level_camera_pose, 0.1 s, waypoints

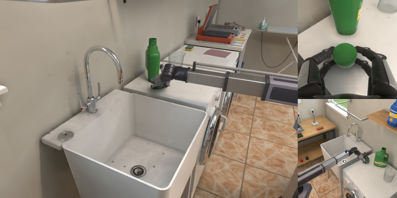R 68 585 1260, -18 65 74, 97 0 24, 47, tips 19 -37 146, 18 26 146, -18 27 146, -18 -37 146. Camera 1462, 0 48 88, 100 -1 0
R517646565482565574597500524047t500500500i500500500m500500500r500500500

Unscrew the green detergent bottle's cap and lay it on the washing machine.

R517647565482566573597500525048t500499499i500501500m500502500
